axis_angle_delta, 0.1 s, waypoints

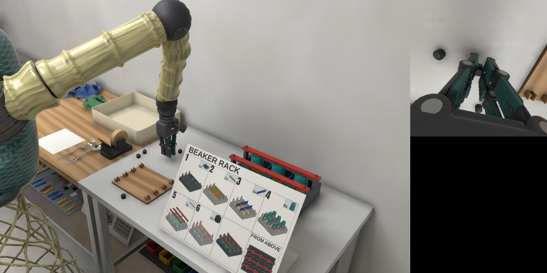R 682 -42 43, 0 0 -100, -97 -23 0, 13. Camera -37 -1252 926, 52 69 -50, 81 -59 2

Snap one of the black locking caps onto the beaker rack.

position: 0.8 -4.6 4.0; rotation: 0.67 0.66 -0.34 0.5; gripper: 0.0
